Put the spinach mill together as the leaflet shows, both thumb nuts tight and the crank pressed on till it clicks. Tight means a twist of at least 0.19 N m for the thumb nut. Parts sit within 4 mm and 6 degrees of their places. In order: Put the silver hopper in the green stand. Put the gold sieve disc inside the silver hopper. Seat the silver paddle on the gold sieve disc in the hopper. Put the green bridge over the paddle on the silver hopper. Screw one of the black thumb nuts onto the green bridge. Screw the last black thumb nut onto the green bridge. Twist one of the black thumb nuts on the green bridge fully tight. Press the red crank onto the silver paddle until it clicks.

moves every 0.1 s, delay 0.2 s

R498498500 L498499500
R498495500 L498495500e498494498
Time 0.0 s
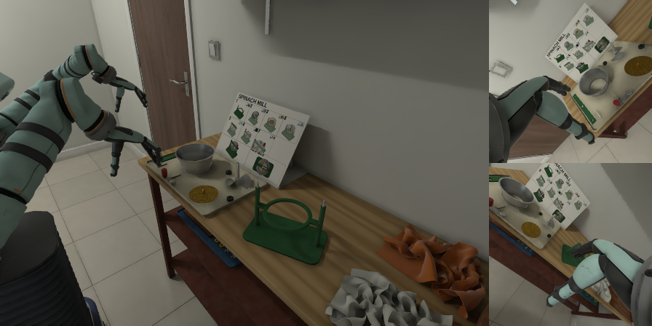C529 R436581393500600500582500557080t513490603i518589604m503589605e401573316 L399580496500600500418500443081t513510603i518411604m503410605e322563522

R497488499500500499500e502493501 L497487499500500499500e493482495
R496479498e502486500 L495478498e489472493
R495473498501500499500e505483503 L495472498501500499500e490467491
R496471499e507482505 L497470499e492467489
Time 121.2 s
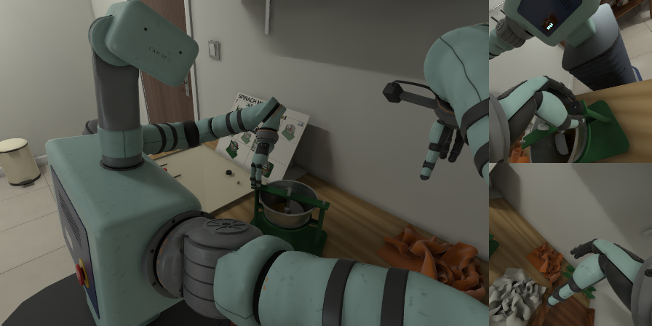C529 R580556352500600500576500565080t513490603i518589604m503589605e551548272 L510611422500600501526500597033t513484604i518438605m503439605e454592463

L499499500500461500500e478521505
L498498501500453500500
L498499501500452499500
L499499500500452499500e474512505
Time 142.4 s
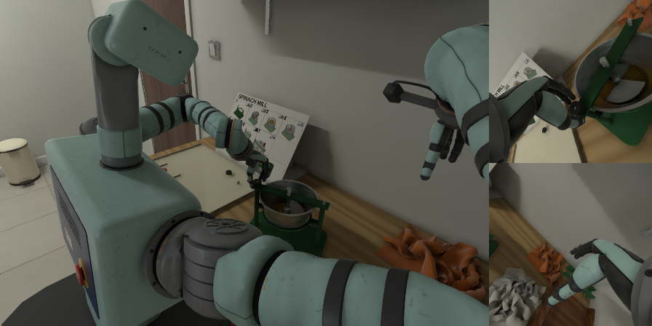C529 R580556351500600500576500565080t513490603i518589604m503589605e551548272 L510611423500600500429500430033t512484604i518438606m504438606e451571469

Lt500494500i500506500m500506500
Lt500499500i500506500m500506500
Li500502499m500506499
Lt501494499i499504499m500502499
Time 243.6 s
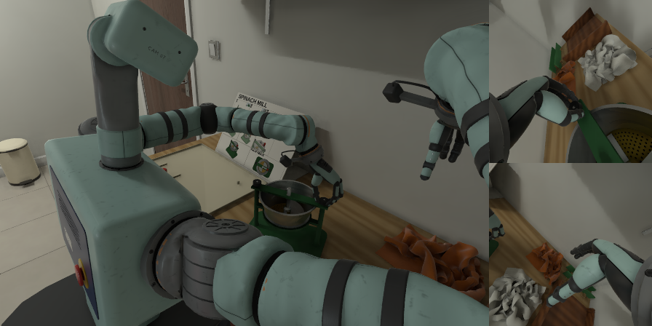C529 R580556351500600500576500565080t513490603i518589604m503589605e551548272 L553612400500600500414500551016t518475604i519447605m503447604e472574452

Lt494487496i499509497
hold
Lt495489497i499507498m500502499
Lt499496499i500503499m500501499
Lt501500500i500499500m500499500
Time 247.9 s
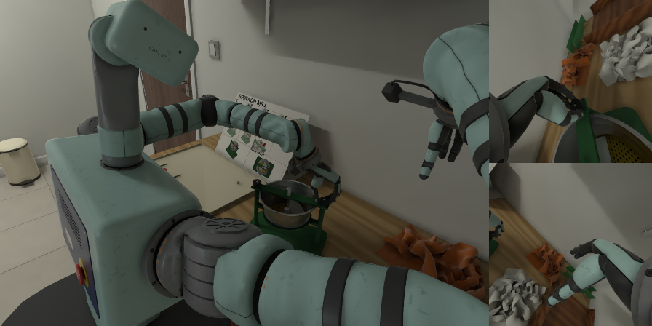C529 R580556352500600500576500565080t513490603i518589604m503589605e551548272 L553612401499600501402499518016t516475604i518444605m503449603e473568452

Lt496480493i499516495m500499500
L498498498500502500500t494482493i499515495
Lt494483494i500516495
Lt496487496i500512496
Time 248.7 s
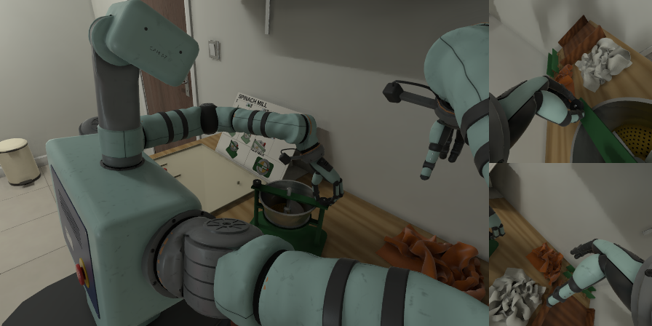C529 R580556352500600500576500565080t513490603i518589604m503589605e551548272 L553612401500600500416500555018t517477604i517444605m503448603e472574452

Lt500501500i500497500m500498500
Lt499505500i500495500m500494500
Lt497506500i500496500m500491501
Lt496505500
Lt496502500
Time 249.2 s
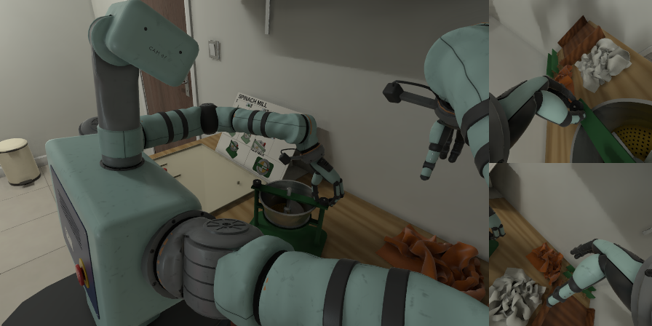C529 R580556351500600500576500565080t513490603i518589604m503589605e551548272 L553612401500600500417500555024t518479604i517440606m503446604e472574452

L498498500500497500500
L498499500500481500500m500500501
L498499501500464500500t499500500i501501500e502484499
L498498500500457500500
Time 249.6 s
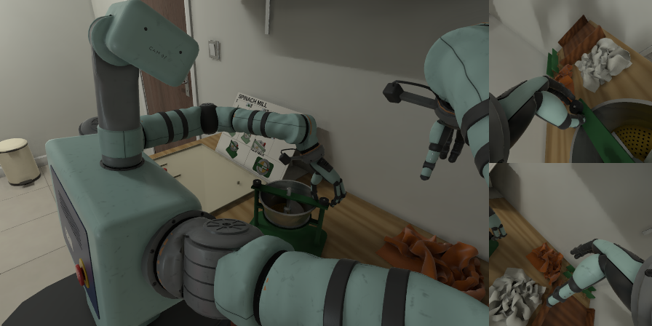C529 R580556352500600500576500565080t513490603i518589604m503589605e551548272 L553612401500600500416500554033t514484604i517437605m503438605e472574452

L498498499500456500500
L499498499501458500500
L499498500501463500500
L498498500500475500500
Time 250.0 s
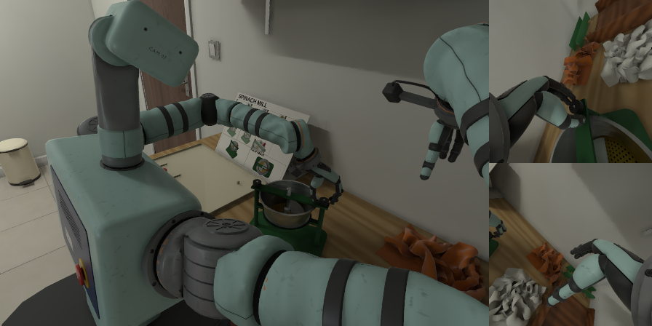C529 R580556352500600500576500565080t513490603i518589604m503589605e551548272 L553612401500600500400500496033t513484604i518438606m503438605e474565450

L498498501501488500500
L498498501501496500500
hold
hold
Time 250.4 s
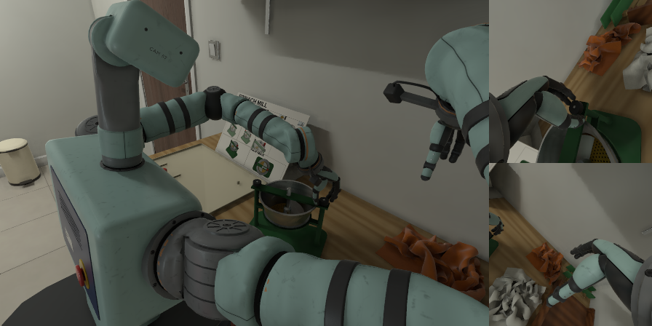C529 R580556351500600500576500565080t513490603i518589604m503589605e552548272 L553612401499600500409500458033t513484604i518438606m503438605e478559443

hold
hold
L499498499499500499500t500495500i500506500m500505500
hold
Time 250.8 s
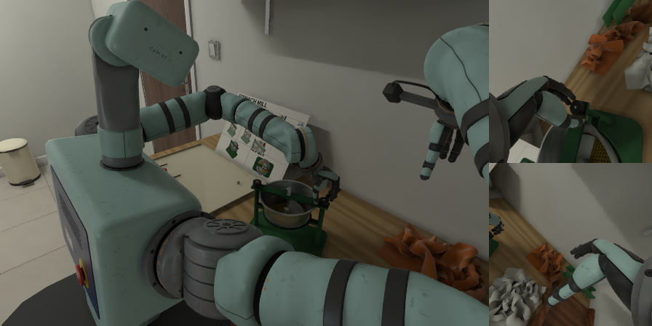C529 R580556352500600500576500565080t513490603i518589604m503589605e551548272 L553612401500600501410500457033t513484604i518438606m503438605e478559443

Lt500495500i500506500m500506500
Lt500496500i500505500m500506500
Lt500496499i499503499m500501499
Lt501487496i499509497m500503498
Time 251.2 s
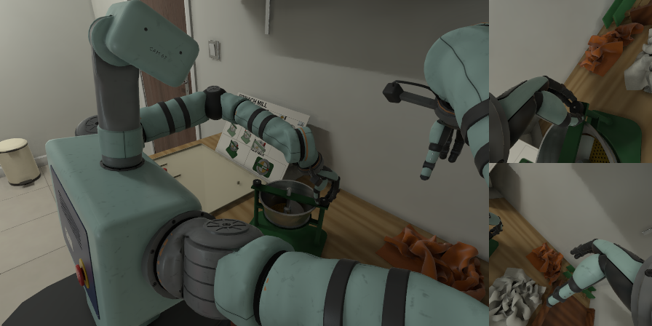C529 R580556352500600500576500565080t513490603i518589604m503589605e551548272 L553612401500600500410500457023t513480605i518444606m503444606e478559443

Lt502478492i499514494m501505497
L498498500500503500500t502476491i499515494
L498498501500519500500t502475491i499516494m500505498
L499498501500536500500t502475490i499517493m500506498
L499498501500543500500t501472488i500520492
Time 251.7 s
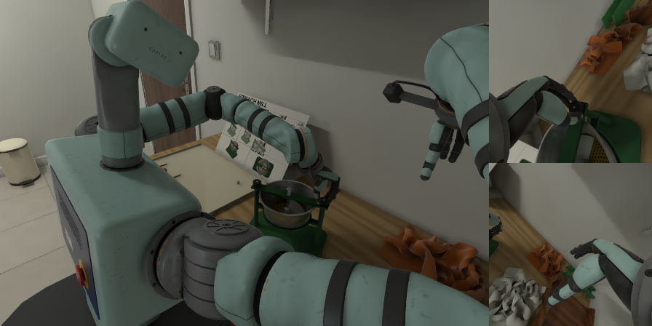C529 R580556351500600500576500565080t513490603i518589604m503589605e551548272 L553612400500600500409500459018t513477604i518446605m504447604e478559444

L499498500499544500500t500470486i500521491m501506497
L499498498499542500500t497474489i500520492m501504498
L499498497500538499500t495472487i500523490
L498498497500526499500
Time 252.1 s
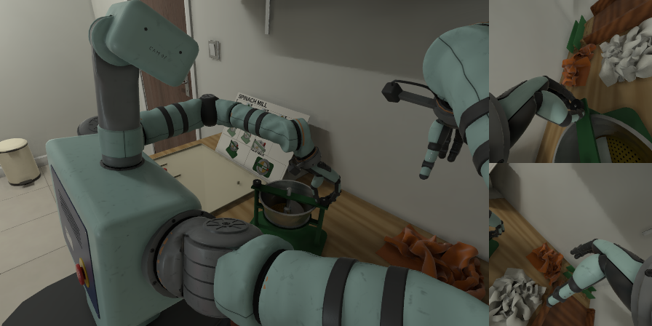C529 R580556352500600500576500565080t513490603i518589604m503589605e551548272 L553612401499600500402499517016t519475603i516445605m503450603e473568452

L498498498499513500500t491473488i502523491
L498498499500505500500t490475489i499521492
Lt489476490i498519493
L498498499500501500500t488477491i497517494m501503499
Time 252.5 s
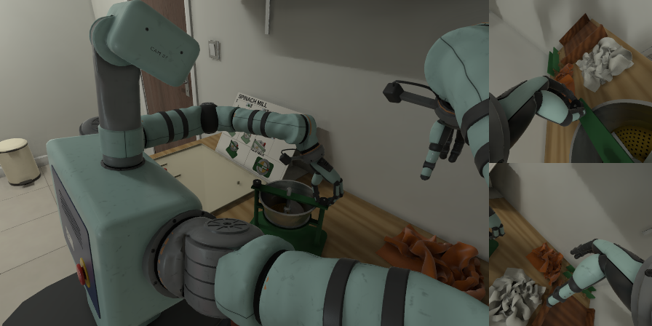C529 R580556352500600500576500565080t513490603i518589604m503589605e551548272 L554612401500600499416500554015t521475603i519445605m503449603e472574452

Lt487479492i497516494m501502499
Lt487480492i497515494
Lt486482493i499515495m501502499
Lm501502499
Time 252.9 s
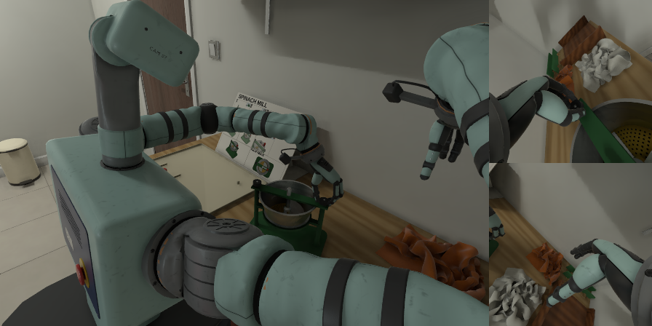C529 R580556352500600500576500565080t513490603i518589604m503589605e551548272 L553612401500600499416501555016t520475604i518445605m503449603e472574452

Lt486481492
Lt494485495i499512496
Lt497495499i500504499m500502500
Lt501500500i500499500m500501500
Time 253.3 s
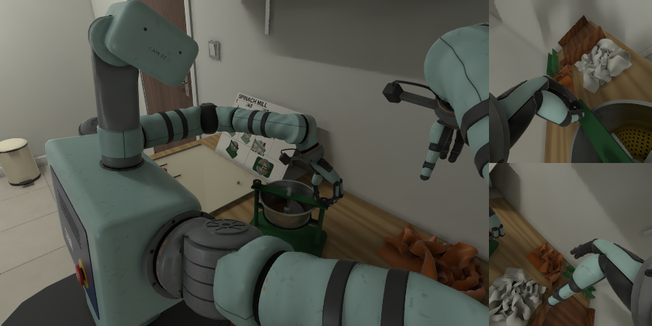C529 R580556351500600500576500565080t513490603i518589604m503589605e551548272 L553611400500600500416500555017t517476604i518446605m504447604e472574452

Lt501501500i500498500m500499500
Lt500501500i500498500m500498500
Lt499502500i500497500m500497500
Lt497506500i500494500m500494500
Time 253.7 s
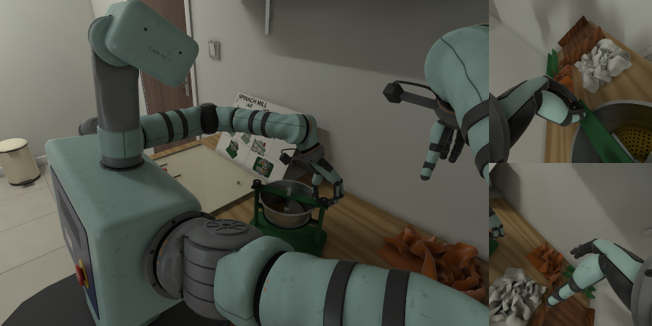C529 R580556351500600500576500565080t513490603i518589604m503589605e552548272 L553611400500600500416500555020t520478604i518444605m504447604e472574452

Lt495506500m500494501
Lt495504500m500495501
Lt496502500m500497501
L498498500500497500500m500498500
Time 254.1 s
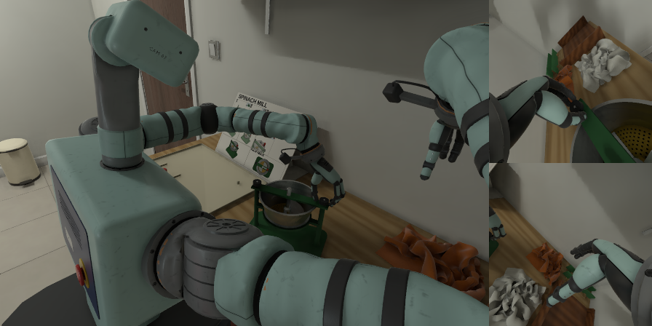C529 R580556352500600500576500565080t513490603i518589604m503589605e551548272 L553611401500600500417500555029t517482604i518439605m504441604e472574452

L498499500500481500500t498500500
L498499500500464500500m500499500
L498498499500457500500
L498497499500456500500
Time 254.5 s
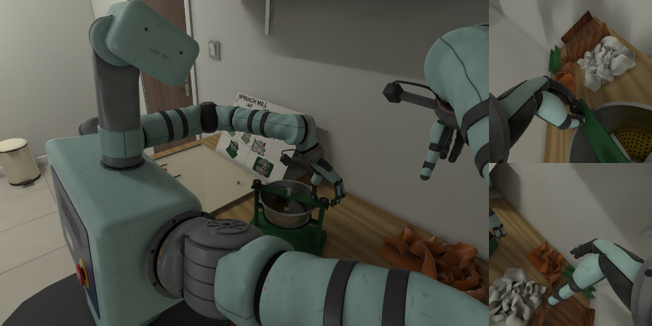C529 R580556352500600500576500565080t513490603i518589604m503589605e551548272 L553612401500600500410500544033t514484604i518438605m503438605e472572453

L498498499500458500500
L498498499501463500500
L498498499501475499500
L498498500501488499500
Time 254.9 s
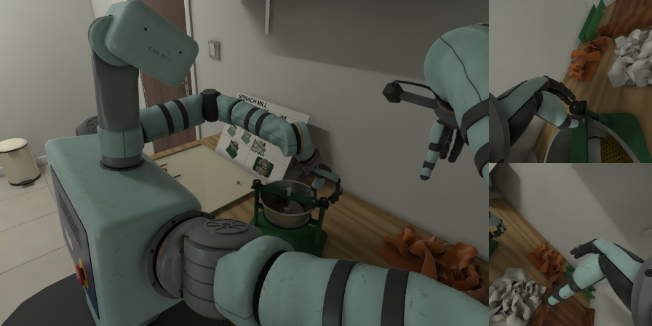C529 R580556351500600500576500565080t513490603i518589604m503589605e551548272 L553612400500600499402500480033t513484604i518438605m503438605e475561448

L498498500500496500500
hold
hold
hold
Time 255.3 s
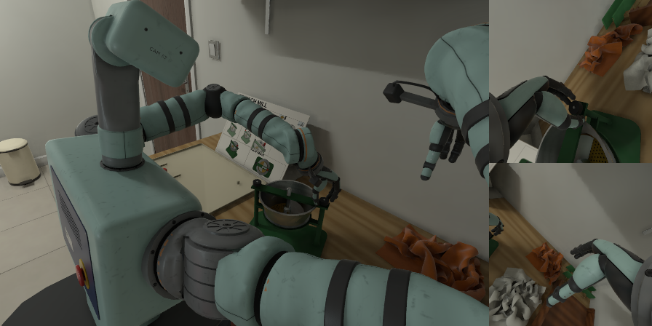C529 R580556351500600500576500565080t513490603i518589604m503589605e552548272 L553612400501600500410500457033t513484604i518438605m503438605e478557443

hold
L499499501501500501500t500495500i499505500m500505500
L499499502t500490500i500510500
Lt500496500i500505500m500505500
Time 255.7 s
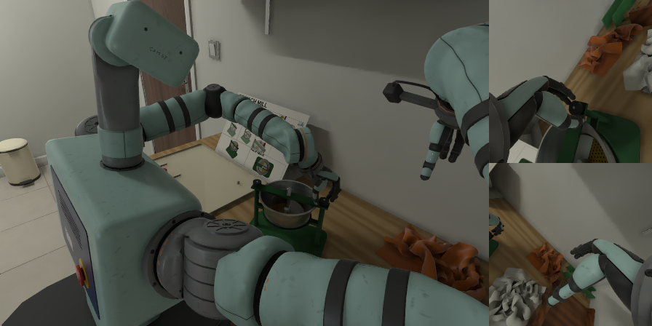C529 R580556351500600500576500565080t513490603i518589604m503589605e551548272 L553611400500600500409500457033t513484604i518438605m503438605e478557443

L498498501t500496500i500505500m500505500
Lt500502500i500501500m500505500
Lt501488497i499509498m500503499
Lt502475491i499516494m500505497
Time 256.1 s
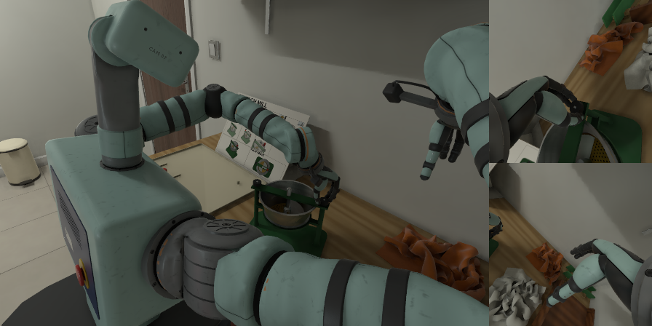C529 R580556351500600500576500565080t513490603i518589604m503589605e551548272 L553611401500600501409500457022t513479605i518444606m504444605e478557443

L499499500500503500500t504466485i499522491m500508496
L499499500500518500500
L499498500499535500500t504467485i498522490
L499498501499544500500t503469486i496521491
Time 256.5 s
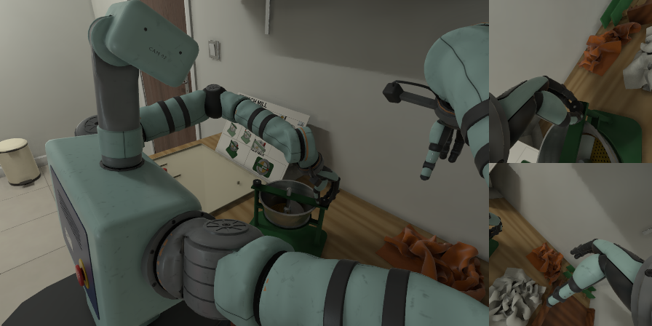C529 R580556351500600500576500565080t513490603i518589604m503589605e551548272 L553612400499600501407500463017t513476604i519446605m503448604e478558443

L499498501500545499500t500471488i494520492
L500498501500542499500t497477491i492515494m501505498
L500499502500538500500t494482493i499516494
L499498502499526499500t492485494i499513495m502504498
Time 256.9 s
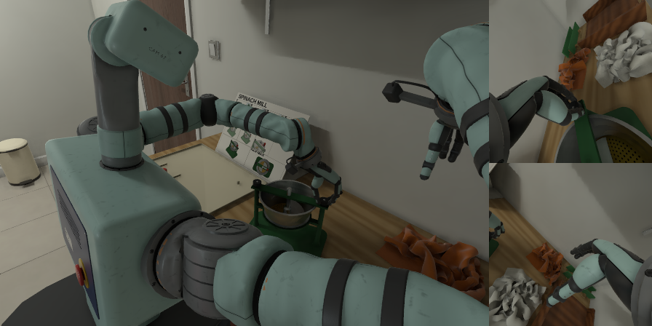C529 R580556351500600500576500565080t513490603i518589604m503589605e551548272 L553612400499600501403499525014t519473604i518446605m502447604e473567452

L499498501499513499500t488487495i499512496m502502499
L499498501500505500500t486489496i500511497m502503499
L499498502t486488495i500512496
Lt488485495i500512496m500506498
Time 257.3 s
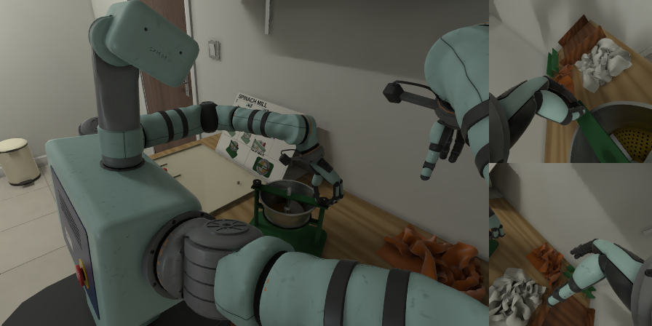C529 R580556351500600500576500565080t513490603i518589604m503589605e552548272 L553612400500600500416500555014t521473603i517447605m503446604e472573452

Lt489484494
Lt491481493i499513495m500507497
Lt490480492
Lt490481493i499512496
hold
